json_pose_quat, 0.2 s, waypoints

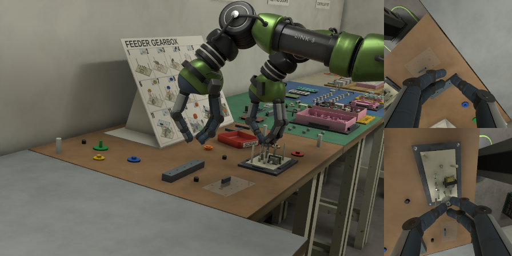R 350 37 76, -15 13 -98, -99 1 16, 0, tips 0 -10 145, 12 12 148, -12 4 145. L 406 283 118, 0 0 -100, 71 71 0, 8, tips 0 13 146, 12 -12 146, -12 -12 147. Base. Camera -87 1169 391, 48 -84 -25, -86 -51 9
{"right": {"position": [0.350, 0.037, 0.076], "rotation": [0.010, 0.695, -0.712, -0.101], "gripper": 0.000, "thumb": [0.000, -0.010, 0.145], "index": [0.012, 0.012, 0.148], "middle": [-0.012, 0.004, 0.145]}, "left": {"position": [0.406, 0.283, 0.118], "rotation": [0.000, -0.384, -0.923, -0.001], "gripper": 0.008, "thumb": [0.000, 0.013, 0.146], "index": [0.012, -0.012, 0.146], "middle": [-0.012, -0.012, 0.147]}, "base": [0.000, 0.000, 0.000]}

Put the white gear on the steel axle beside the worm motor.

{"right": {"position": [0.350, 0.039, 0.073], "thumb": [0.000, -0.006, 0.143], "index": [0.012, 0.005, 0.145]}, "left": {"thumb": [0.000, 0.014, 0.146]}}
